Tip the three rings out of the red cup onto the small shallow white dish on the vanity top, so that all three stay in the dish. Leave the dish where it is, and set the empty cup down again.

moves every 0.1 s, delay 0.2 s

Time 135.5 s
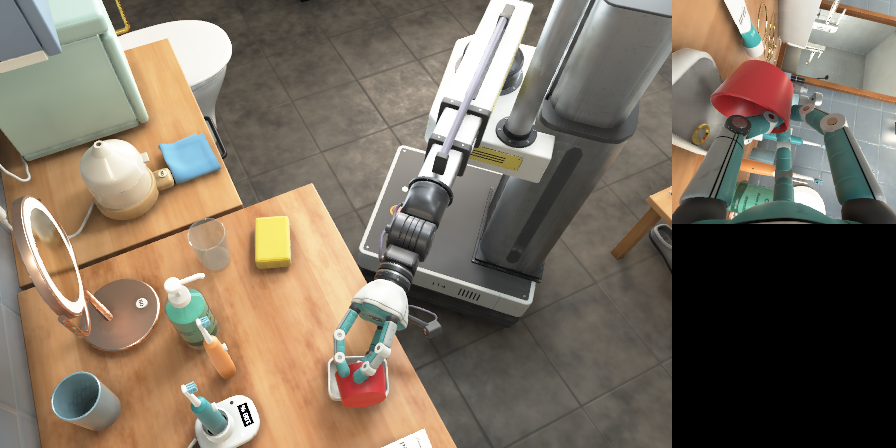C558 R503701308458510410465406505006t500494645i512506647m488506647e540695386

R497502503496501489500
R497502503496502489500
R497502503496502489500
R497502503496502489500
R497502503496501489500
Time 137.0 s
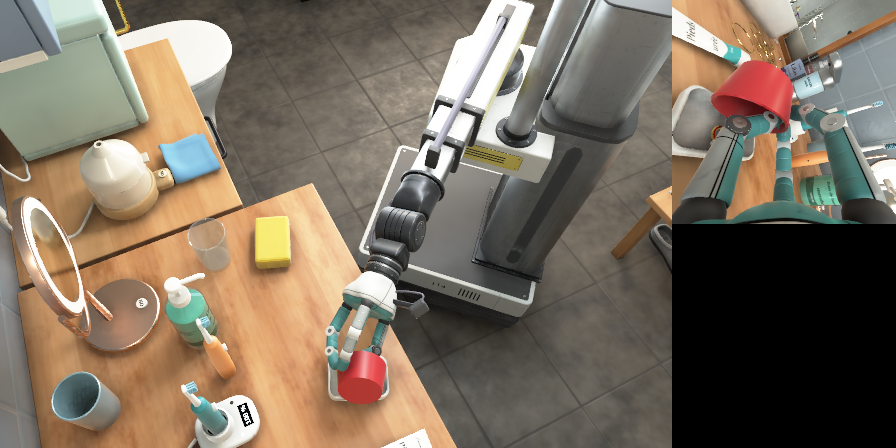C558 R499704312459514410419449529006t500494645i512506647m488506647e536695390

hold
hold
R500500500500500500500
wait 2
R500498501
R500493501e500493501
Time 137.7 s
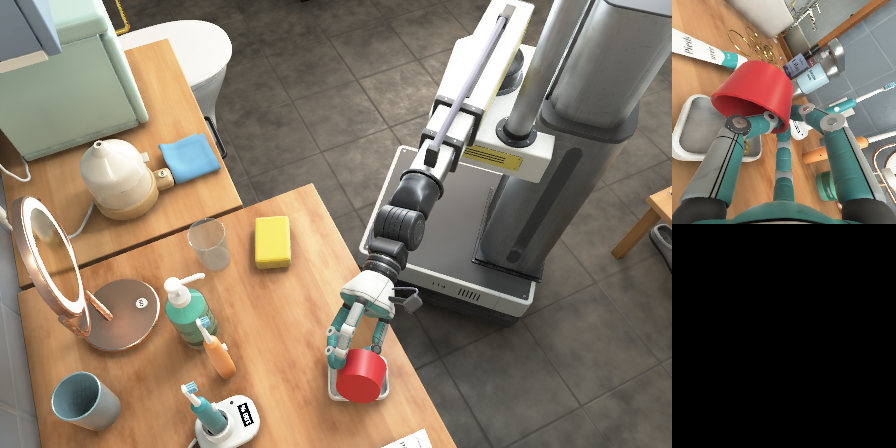C558 R499704313459515410414462533006t500494645i512506647m488506647e536695390

R500485500e500485500
R500477500e500478500
R500472500e500476500
R500469500e500476501
R501470500e500476500
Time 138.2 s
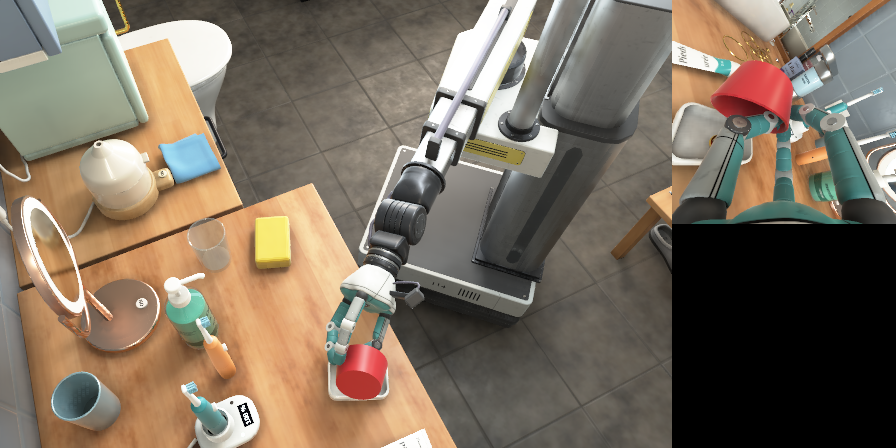C558 R499698313459515410414461533006t500494645i512506647m488506647e536690390

R501472500501500499500e500476500
R500473500e500476500
R500474500e500476500
R500474500e500476500
R500473501e500476500
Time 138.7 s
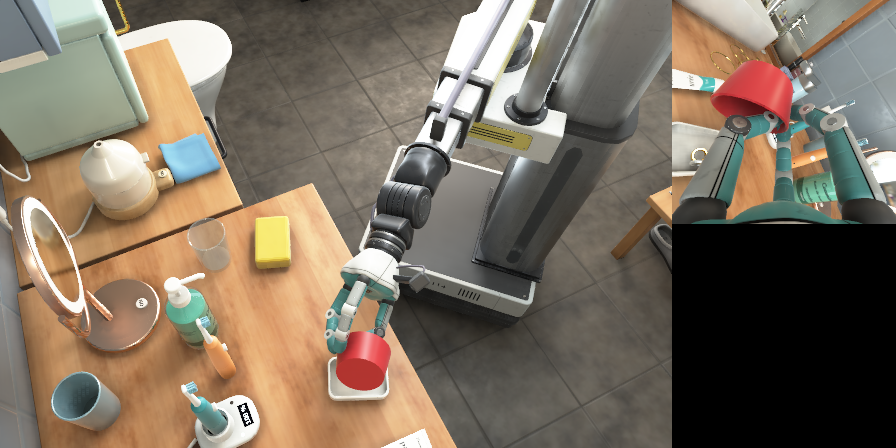C558 R499684313458513410414462534006t500494645i512506647m488506647e536677390

R500476501e500476500
R500483500e500479500
R500491500e500488499
R500498500
hold
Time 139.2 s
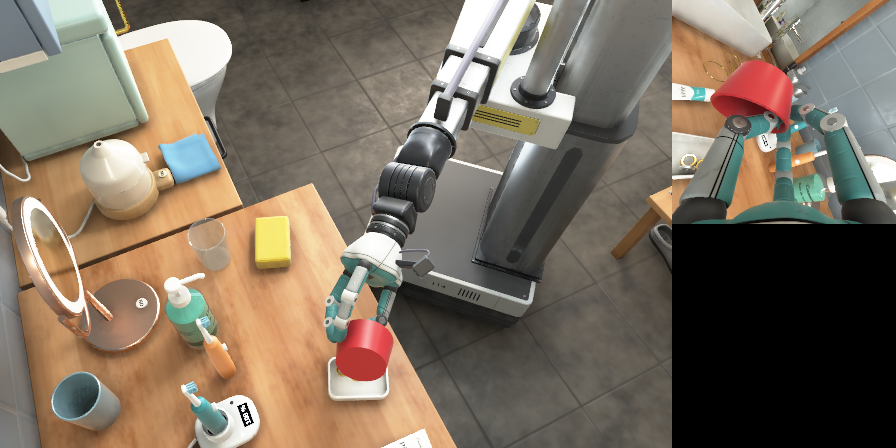C558 R499674313459515410414462533006t500494645i512506647m488506647e536665390

hold
hold
R501500500501499504500
R502500499504499509500
R503500498507498516500
R504499497510496522500
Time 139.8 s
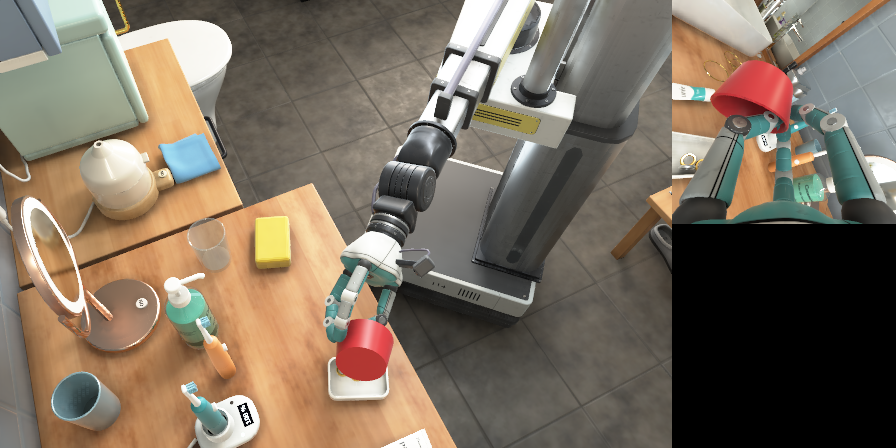C558 R499674313459515410414460533006t500494645i512506647m488506647e536664390

R506499497513495527500
R507499496515495530500
R508499497515496531500
R508500499515496532500
R508501503515495532500
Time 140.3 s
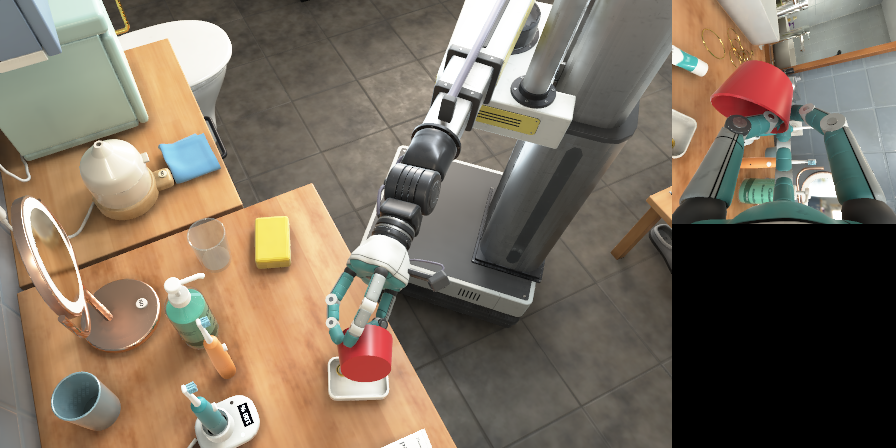C558 R501674312459515410436425517006t500494645i512506647m488506647e538664389

R507501505515495532500
R505502507517496531500
R505506508518496530500
R503510511520495528500
R502513513521494527500
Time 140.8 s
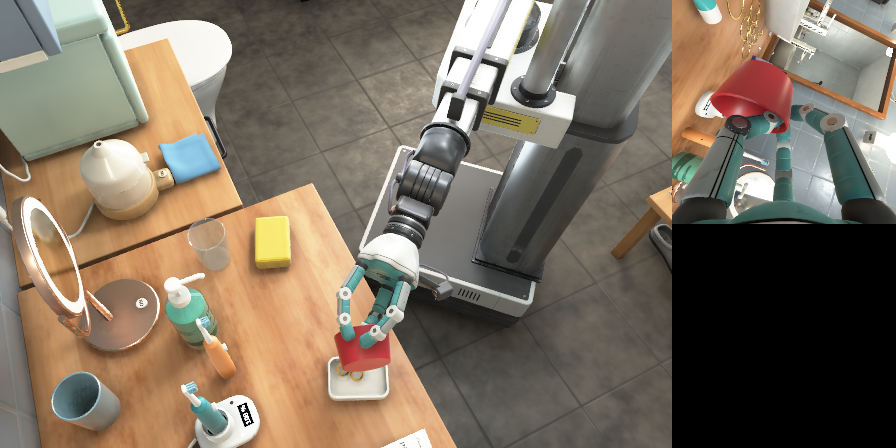C558 R504674313457516411486402489006t500494645i512506647m488506647e542664390

R501516515523494526500
R500519517524493526500
R499521519525492524500
R497523521526490523500
R497526522527489521500
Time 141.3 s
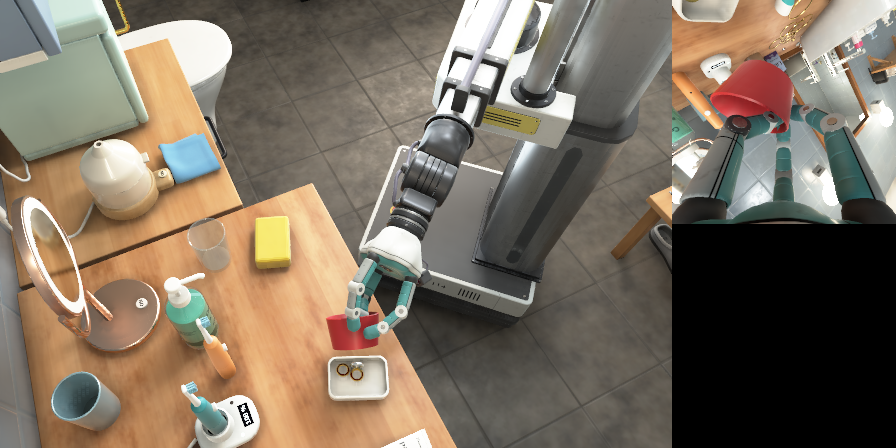C558 R505681320456527415535417456006t500494645i512506647m488506647e544664395

R496529523528488519500
R497532522529486516500
R496533522529485513500
R497533518528485509500
R499531514526486506500
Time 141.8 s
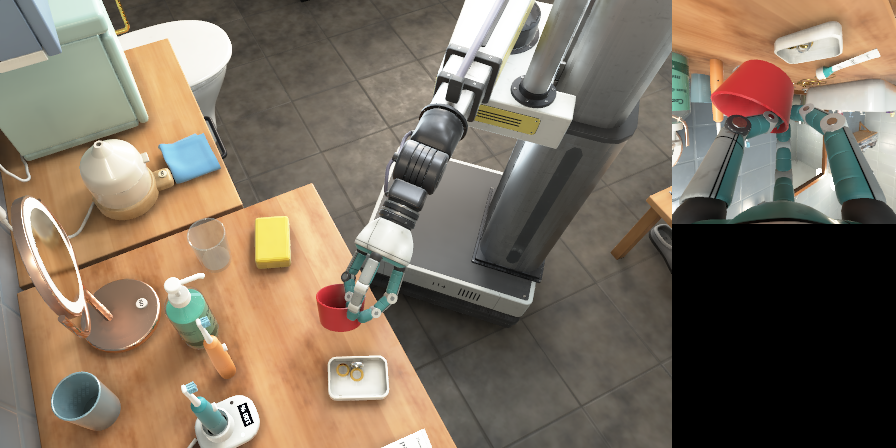C558 R504695331459550424568462438006t500494645i512506647m488506647e541664400

R500528509523488503500
R500524506520491500500
R500519502516494498500
R500514501512496497500
R500509501509498497500
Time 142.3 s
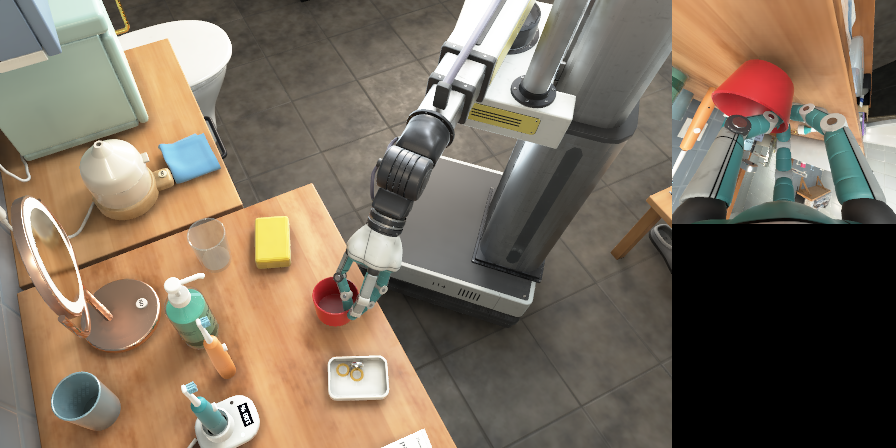C558 R504711338469575442584494447006t500494645i512506647m488506647e536664395

R500506501
R500503500503500499500
hold
hold
hold
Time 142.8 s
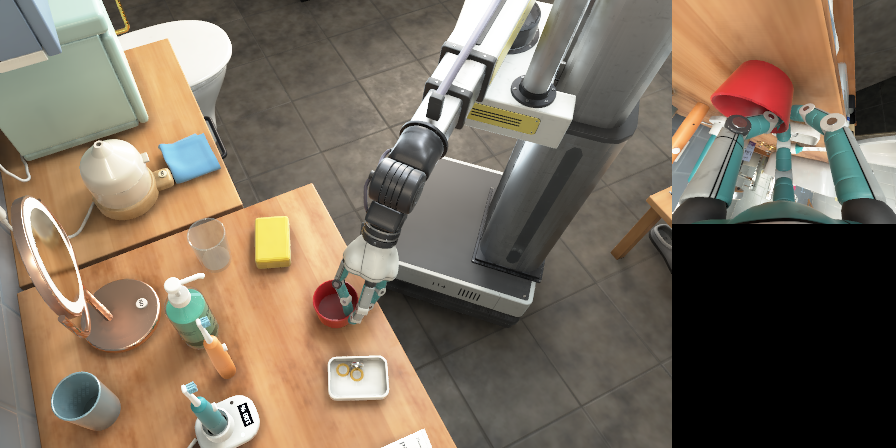C558 R504716339473584452586498449006t500494645i512506647m488506647e533664390

Rt500502500i500500499m500501500
Rt500501500i500500499m500500499
R500500500t500500499i500499500m500499500
Rt500500499i500499500m500499500
Rt500499499i501500500m499499500
Rt500499500m499500500
Rt500497500i503501500m497501500
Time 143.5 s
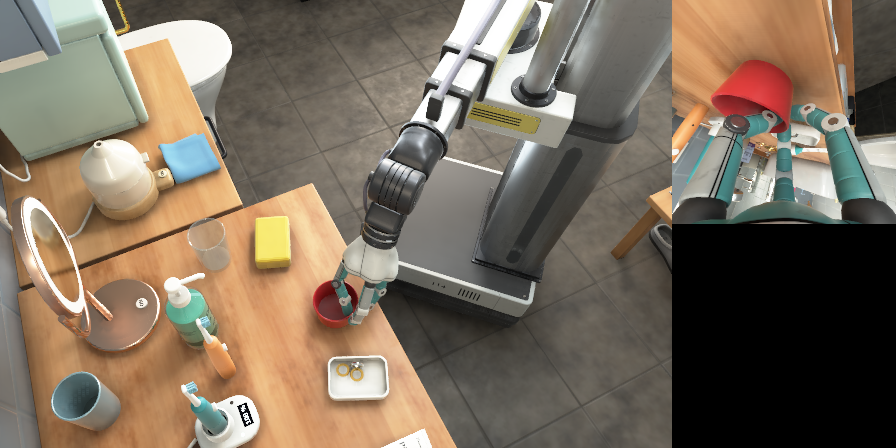C558 R504716339474584453586498449010t500491645i513508647m487507648e533664389

Rt500491500i505503500m494503499
Rt500488501i507504500m492504499
Rt500486501i509505500m491505500
Rt500490501m493504500
Ri504502500m497502500
hold
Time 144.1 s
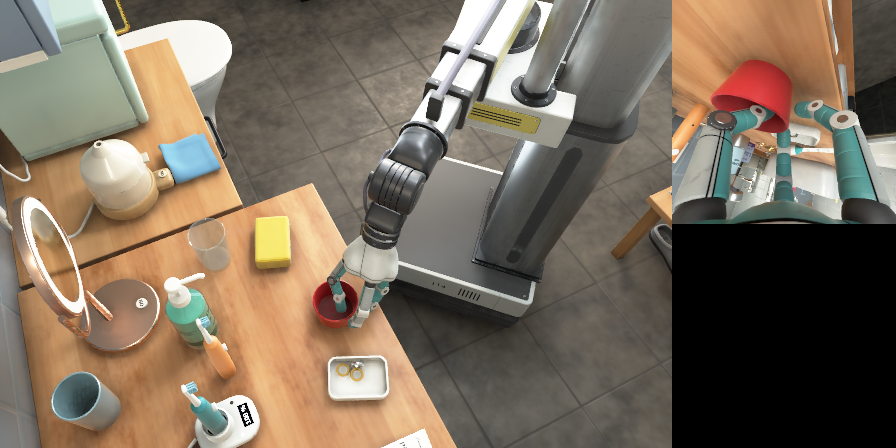C558 R504716339474584453586498449032t500477646i521512647m478512647e533664389

Rt500499500
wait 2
R500499500
R500494500e500494501
R500486500e500486501
R500477500e501479501
R500472500e501476503
R500469500e502476504
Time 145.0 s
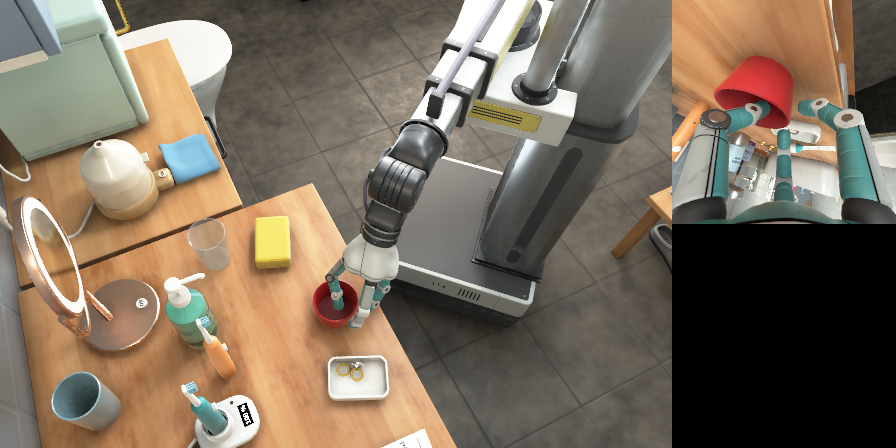C558 R504713339474584453586498449038t500473647i524513647m477513647e533662389

R500470501e502476504
R500471501e501476503
R500471500e501476502
R500471500e501476501
R500472500e500476500
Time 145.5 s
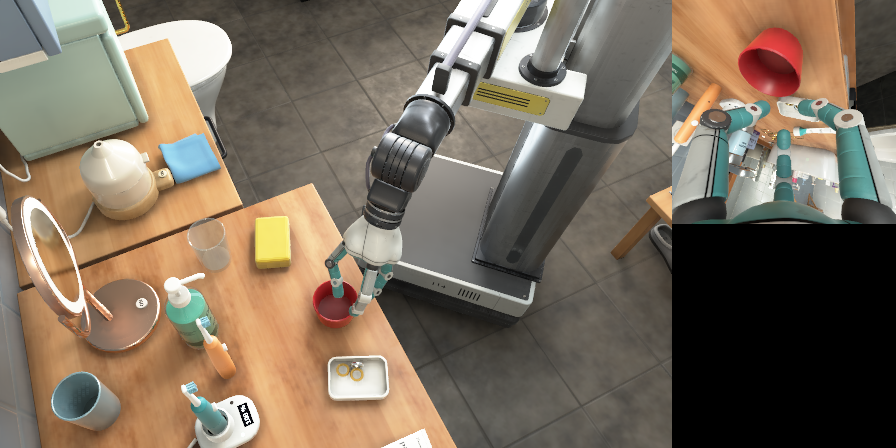C558 R504700339473583451586498449038t500473647i524513647m477513647e533649390

R500472500e500476501
R500473500e500476500
R500476500e499476499
R500482500e499481498
hold
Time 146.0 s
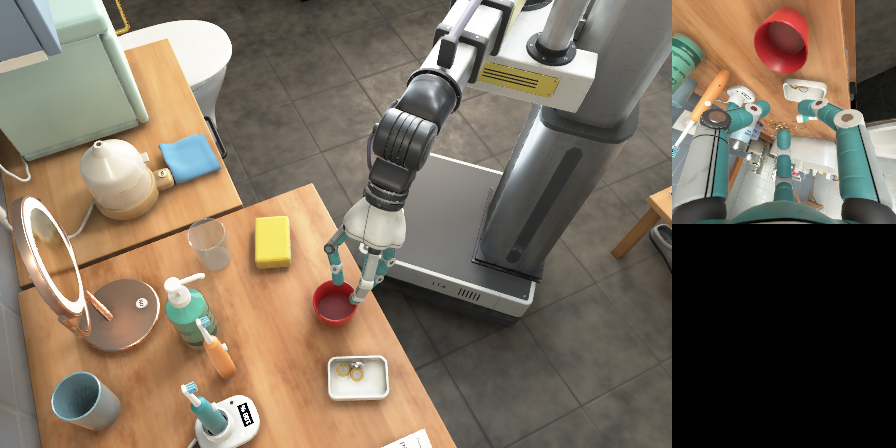C558 R504688339473583451586498449038t500473647i524513647m477513647e533637390

R500498500500500500500
R500501500
hold
hold
hold
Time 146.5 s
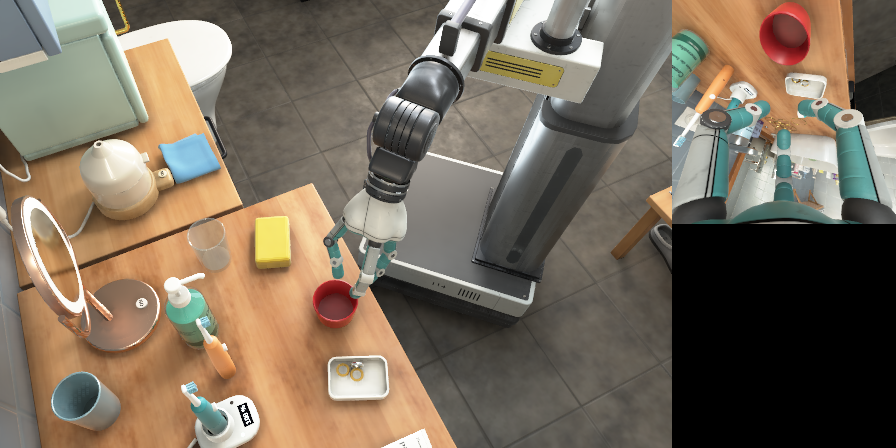C558 R504683339474584452586498449038t500473647i524513647m477513647e533632389

hold
hold
hold
hold
hold
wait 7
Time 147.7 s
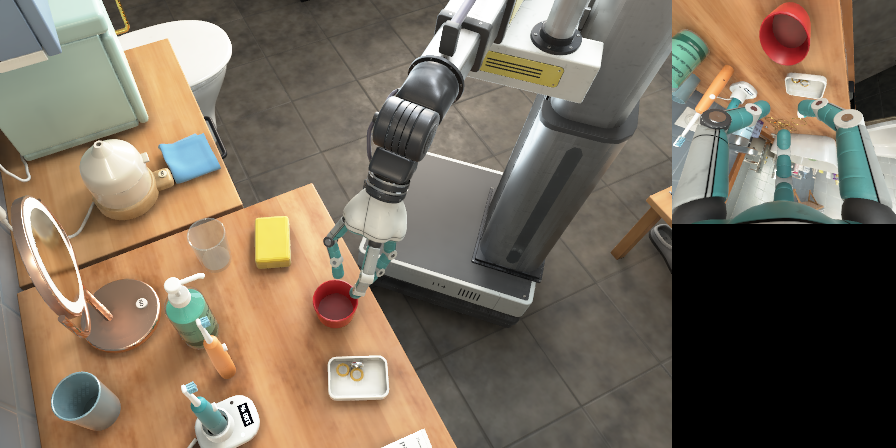C558 R504683339474584452586498449038t500473647i524513647m477513647e533632389

done
